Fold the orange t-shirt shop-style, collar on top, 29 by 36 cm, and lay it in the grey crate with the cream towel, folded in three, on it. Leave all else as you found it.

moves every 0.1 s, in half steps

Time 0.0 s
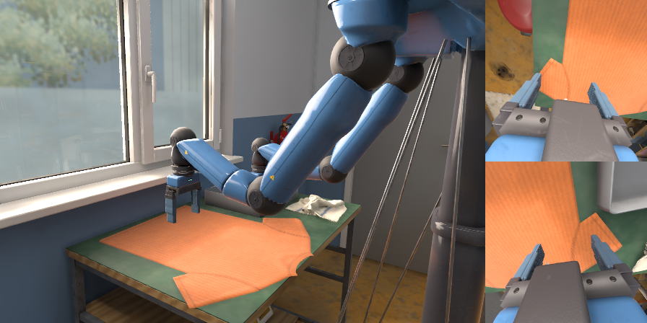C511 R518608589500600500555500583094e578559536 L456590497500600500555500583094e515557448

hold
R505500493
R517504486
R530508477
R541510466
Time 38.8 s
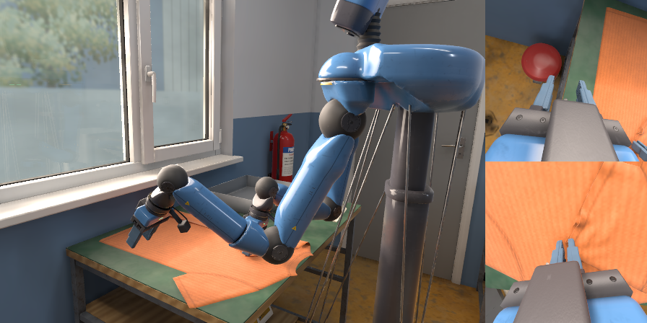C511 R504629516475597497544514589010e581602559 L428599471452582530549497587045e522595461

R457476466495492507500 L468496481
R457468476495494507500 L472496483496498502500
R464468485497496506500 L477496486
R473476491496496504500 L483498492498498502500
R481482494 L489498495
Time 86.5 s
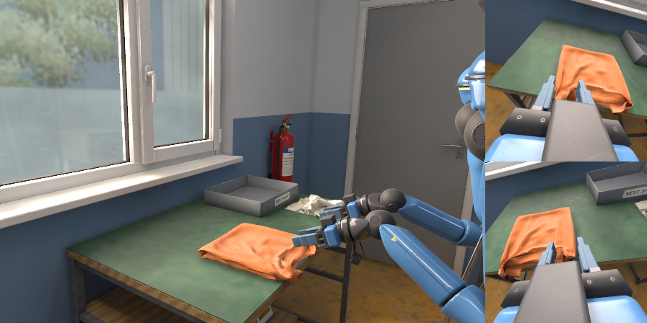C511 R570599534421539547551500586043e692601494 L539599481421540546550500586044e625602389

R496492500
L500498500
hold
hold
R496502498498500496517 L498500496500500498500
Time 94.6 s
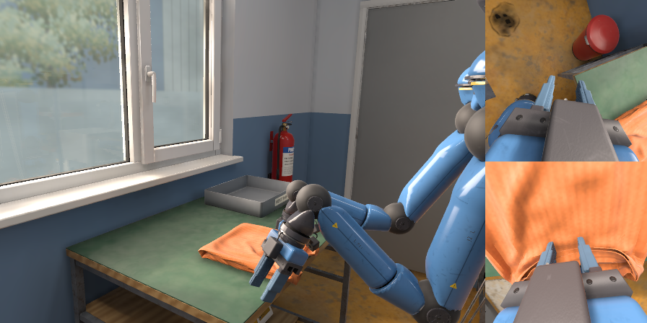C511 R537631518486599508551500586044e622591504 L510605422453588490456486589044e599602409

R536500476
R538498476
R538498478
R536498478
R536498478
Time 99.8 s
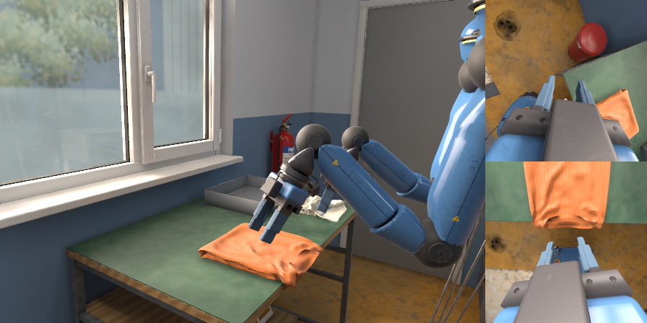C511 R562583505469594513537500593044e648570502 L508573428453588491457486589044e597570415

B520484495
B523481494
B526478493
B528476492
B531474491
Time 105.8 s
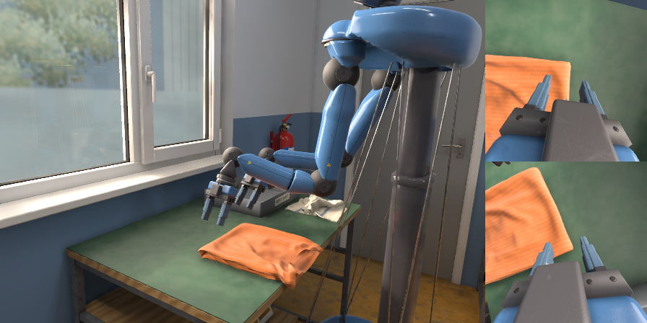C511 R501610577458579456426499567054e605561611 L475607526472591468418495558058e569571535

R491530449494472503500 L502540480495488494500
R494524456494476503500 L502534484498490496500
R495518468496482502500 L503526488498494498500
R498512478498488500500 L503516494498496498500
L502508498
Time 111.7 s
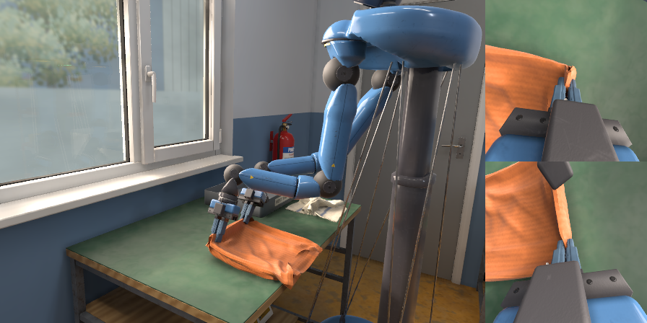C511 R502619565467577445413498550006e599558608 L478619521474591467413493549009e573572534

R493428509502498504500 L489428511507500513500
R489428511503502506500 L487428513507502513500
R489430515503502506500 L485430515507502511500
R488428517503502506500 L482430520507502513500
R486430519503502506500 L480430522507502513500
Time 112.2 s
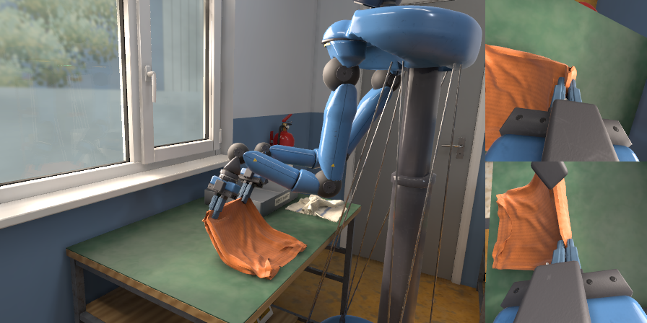C511 R500599569463576448414492550006e601559610 L474599525462589473415479549009e572572534

R484432522505502506500 L482430524507502513500
R484432522505502508500 L482432524507504513500
R486430521503504508500 L482432526509504513500
R488430523505504508500 L482430526509504513500
R490432523505504508500 L484432526507504513500
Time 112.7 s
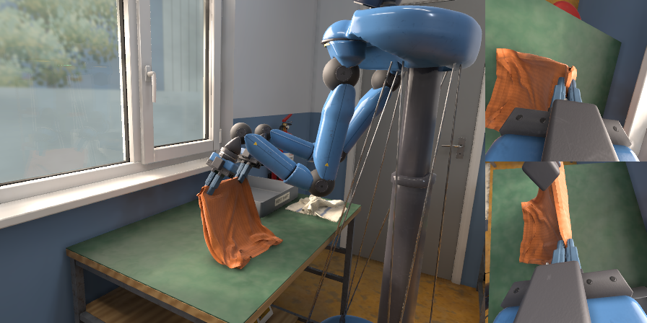C511 R496580575456576452416484552006e598557611 L469580532451585481420465549009e566571535

R492432525507504509500 L485430528508504515500
R495430527507504511500 L487430531510504515500
R497430526507506513500 L487432533509506513500
R499432528509506513500 L489432535509508513500
R501434530511506513500 L492432537509508513500
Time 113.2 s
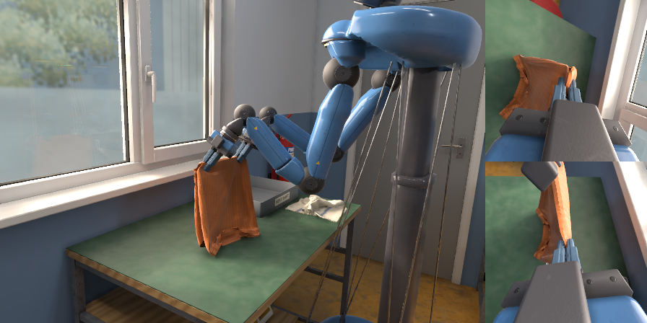C511 R494561582446574460421472555006e596556611 L466561541440579491428451550009e558570537

R503436530511508515500 L492434537509508513500
R505436532512508517500 L492436539509508513500
R507436533512508517500 L494436543511508515500
R507436533514510517500 L494436545511510515500
R507438533514510517500 L494438545509510513500
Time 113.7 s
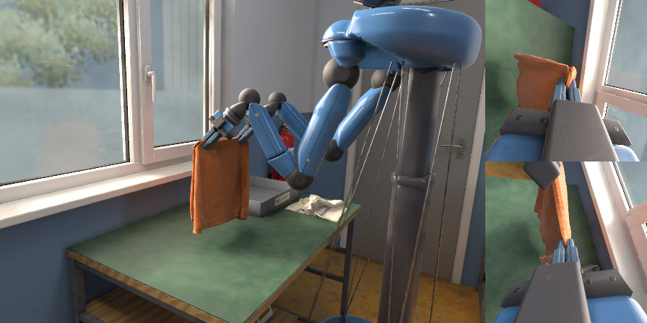C511 R496543591432568473431454556006e596556612 L464543553430571503439438550009e549567540

R507444529513508515500 L496444541509508511500
R506456525511508513500 L497454534509508509500
R504468520509506509500 L499466526507506507500
R503478512507504507500 L500478516505504506500
R503488506 L501488508
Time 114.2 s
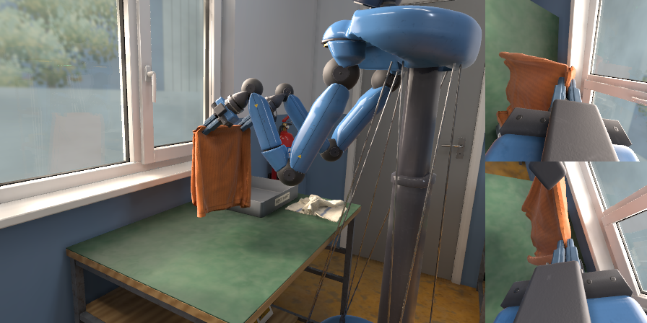C511 R497532598424563484440442555006e595555611 L463532561425566512447431549009e543564544

hold
hold
hold
hold
hold
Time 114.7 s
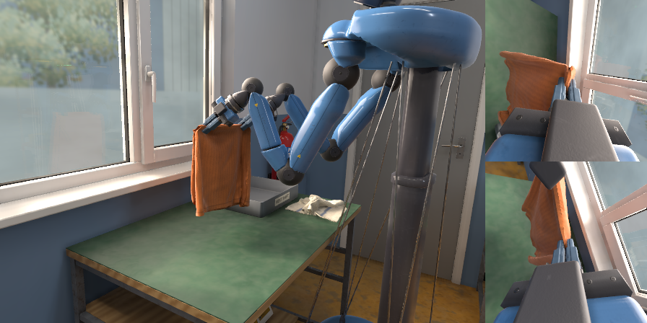C511 R497532598423562484441441555006e595555611 L463532561425565512447430549009e542564544

hold
hold
hold
hold
hold
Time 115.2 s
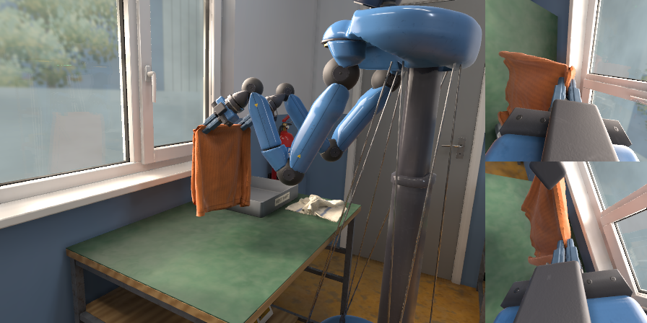C511 R497532598423562484441441555006e595555611 L463532561425565512447431549009e542564544

hold
L500498500
hold
hold
hold
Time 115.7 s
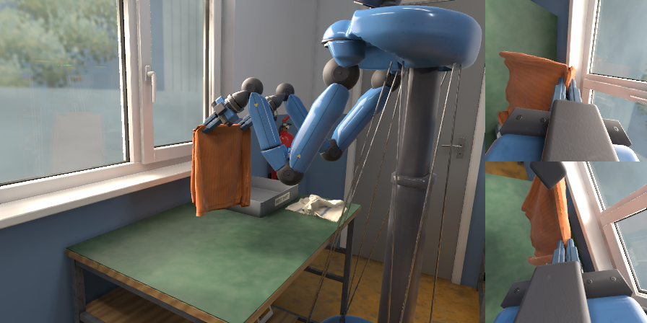C511 R497532598423562484441441555006e595555611 L463532561425565512447431549009e542564544

hold
hold
hold
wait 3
R502496502 L500498502
R505492508502504502500 L501492510502504504500
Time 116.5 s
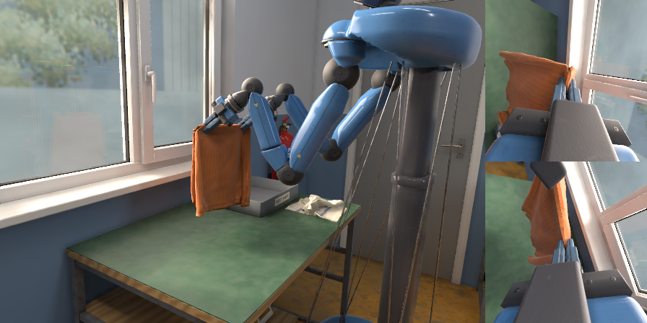C511 R497532598423562484441441555006e595555611 L463532562425565512447431549009e542564544

R508486515502506504500 L502486522507506507500
R514478523505508506500 L503478536509510511500
R519470532507512507500 L505470548511512513500
R522466542509516507500 L506466562515516515500
R527466550509518507500 L507466574515520513500
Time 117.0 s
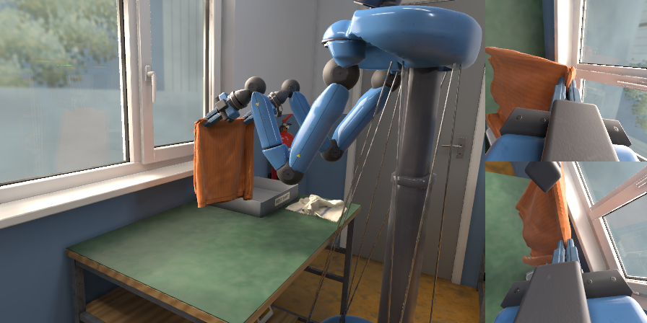C511 R501525606419559495450436557006e596555612 L464525573421556526459422547008e543564546

R529476551507520505500 L508476580511522509500
R531488553504522502500 L510486583505522506500
R531494555502522502500 L512492585502520502500
R531494555502520502500 L514496583500520500500
R533496553502520502500 L518496583500522500500
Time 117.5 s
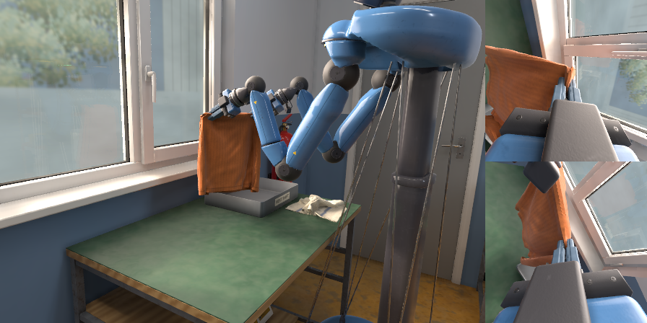C511 R510521620418556513463432563006e598557614 L467522596426552543471418550008e542562553

R533496551502520502500 L518496583500522502500
R533496551502520500500 L518494581500520502500
R531496549502520500500 L520496578500520500500
R529498549502520500500 L520498580500520500500
R531498549502520500500 L520498580500520500500
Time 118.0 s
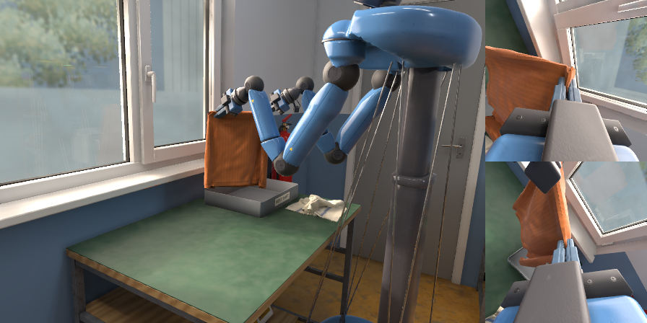C511 R519521634422556529476431568006e601559617 L472521618436553556481419555008e541559561

R531498549500520500500 L520496580500520500500
R529498551500520502500 L522496580500520502500
R527498550502518502500 L522498578500518502500
R527498548502518500500 L522498578498518500500
R525500548500518500500 L522498580498520500500
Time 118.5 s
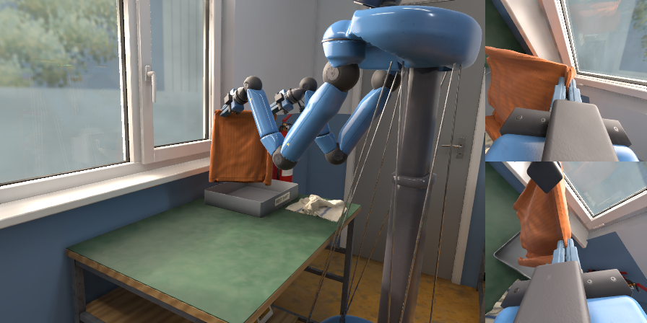C511 R526520648428555542488430571006e603560620 L477521641447553566491419558008e541555570

R523500550500520500500 L520498580500520500500
R523498550500520500500 L520500578500518500500
R523498548500518500500 L522498578500518502500
R523498548500518500500 L524498578500518502500
R523498550500518500500 L524498578498518500500
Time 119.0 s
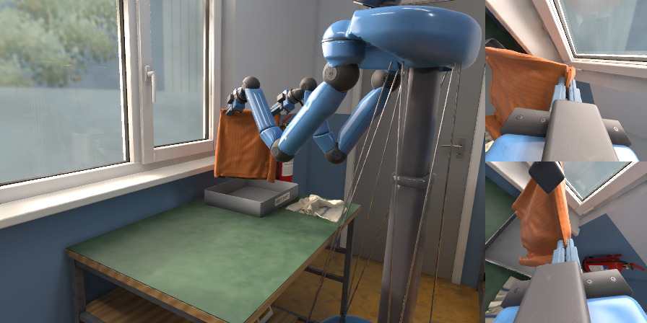C511 R533520662437555554501431572006e604560624 L483521663459554573501420560008e540550580

R521500548500518500500 L524498578498520500500
R519500548502518500500 L523498576498518502500
R516498543502516500500 L521498568498516502500
R515498535500514500500 L516498557500512502500
R510498525500510500500 L514498539500510500500
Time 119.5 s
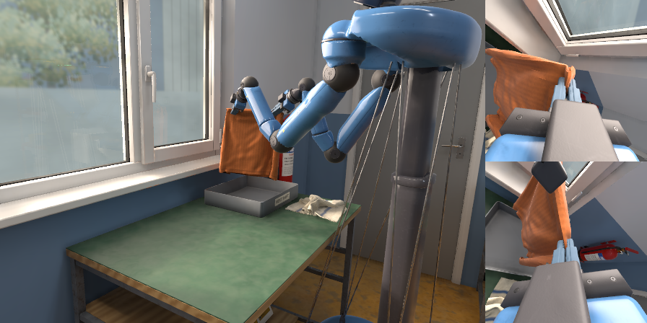C511 R538521675446555563512431571006e604560628 L489521683470556578510421561008e540543589

R506498516500506500500 L510498525500508500500
R505498508 L505498512
hold
hold
R500498498
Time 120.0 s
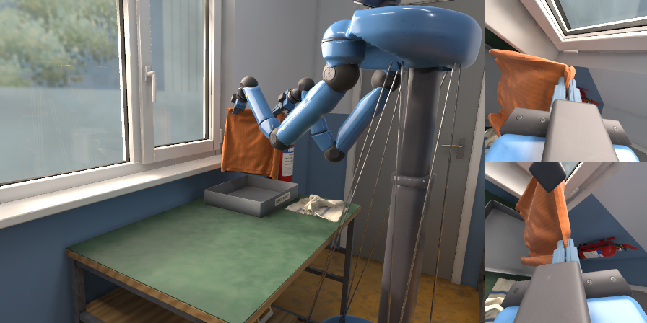C511 R538521677447556564513431571006e604559629 L490521686473556578512421560008e539541591

hold
hold
hold
hold
hold
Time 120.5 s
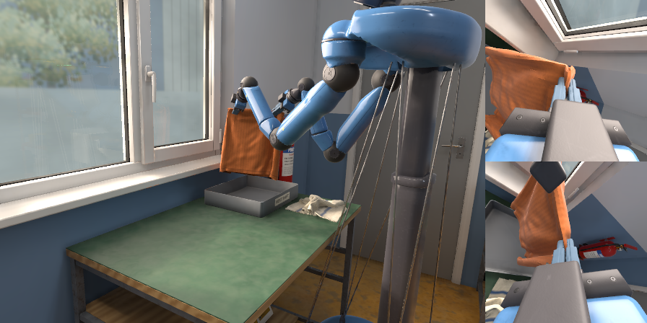C511 R538520677447556564513431571006e603559629 L490521686473556578512421560008e539541590

hold
hold
hold
hold
hold
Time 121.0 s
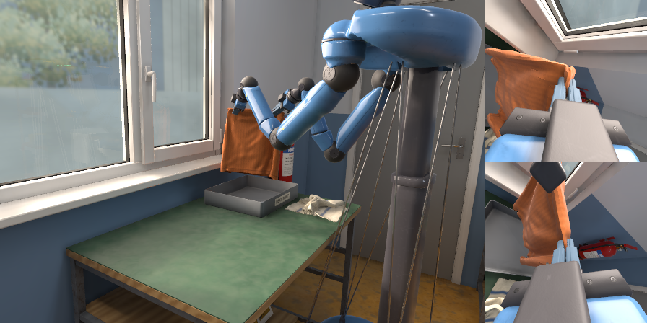C511 R538520677447556564513431571006e603559629 L490521686473556578512421560008e539541590

hold
hold
hold
hold
hold
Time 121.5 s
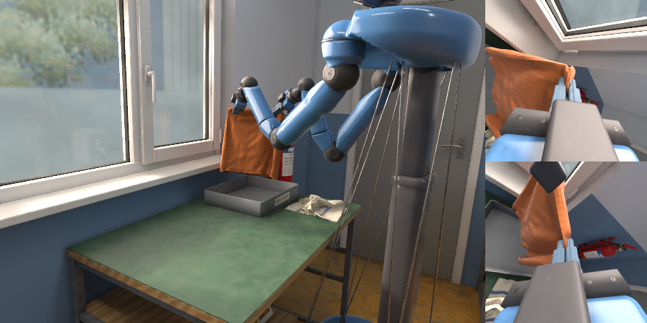C511 R538520677447556564513431571006e603559629 L490521686473556578512421560008e539541590

hold
hold
hold
B500500499
B498499489
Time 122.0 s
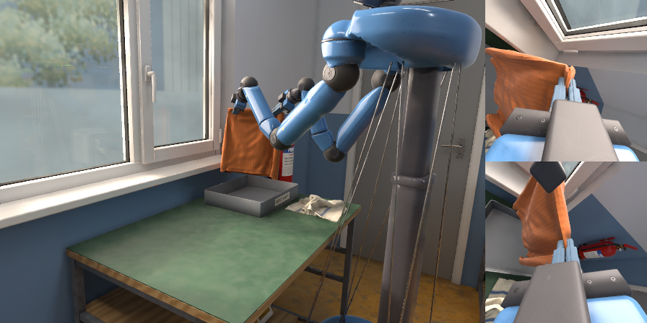C511 R538520677447556564513431571006e604559629 L490521687473556578512421560008e539541591

B495498472
B493498456
B491497446
B491496445
B492497451
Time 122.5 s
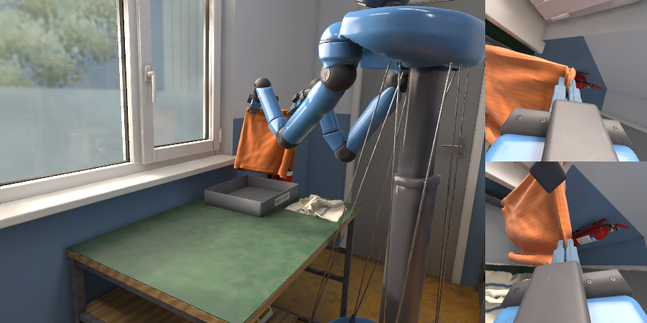C511 R562520688459556572525431568006e619559630 L516521706486556582522421558008e549541603

B494498465
B497499484
hold
hold
hold
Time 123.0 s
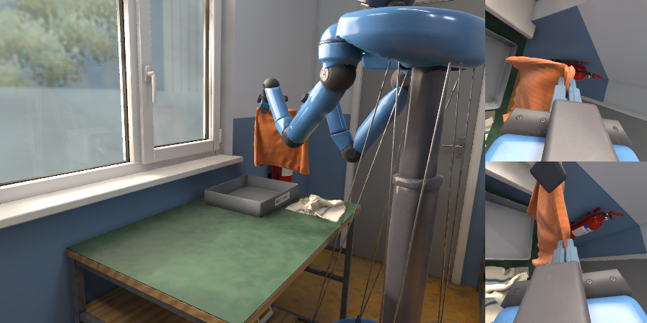C511 R572520691463556575529430566006e625559630 L527521712491556583525421556008e553541607

hold
hold
hold
hold
hold
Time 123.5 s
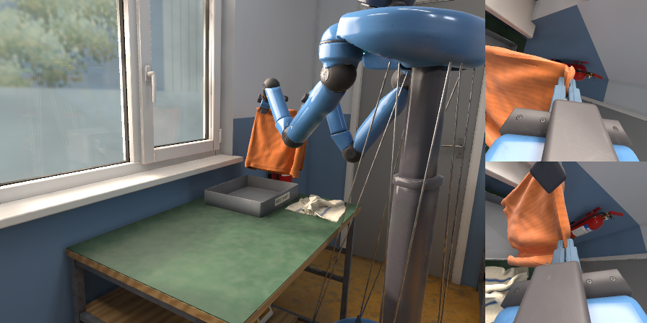C511 R572520692463556575529431566006e625559630 L527521712491556583525421556008e554541607

hold
hold
hold
hold
hold
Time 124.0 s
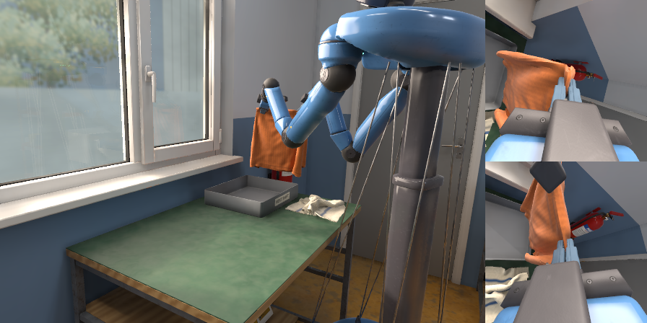C511 R572520692463556575529431566006e624559630 L527521712491556583525421556008e553541607

hold
hold
hold
hold
hold
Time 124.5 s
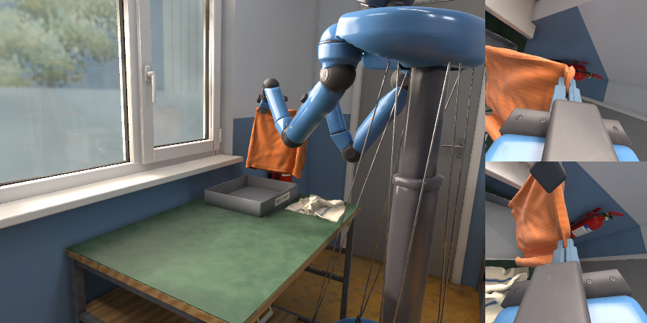C511 R572520692463556575529431566006e625559630 L527521712491556583525421556008e553541607

hold
hold
hold
hold
hold
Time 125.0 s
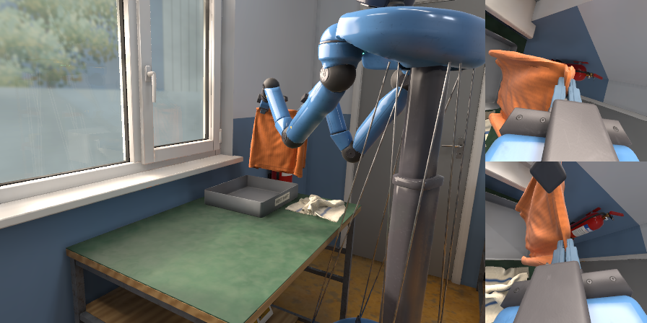C511 R572520692463556575529431566006e625559630 L527521712491556583525421556008e553541607

hold
hold
hold
hold
hold
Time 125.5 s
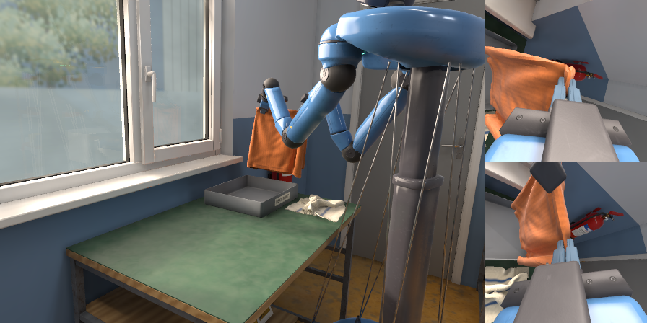C511 R572520692463556575529431566006e625559630 L527521712491556583525421556008e553541607

hold
hold
hold
hold
hold
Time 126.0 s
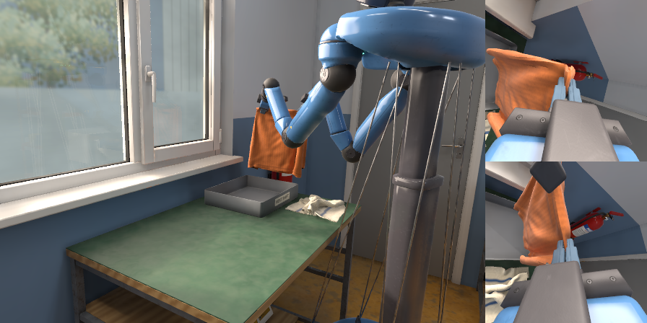C511 R572520692463556575529431566006e625559630 L527521712491556583525421556008e553541607

hold
hold
hold
hold
hold
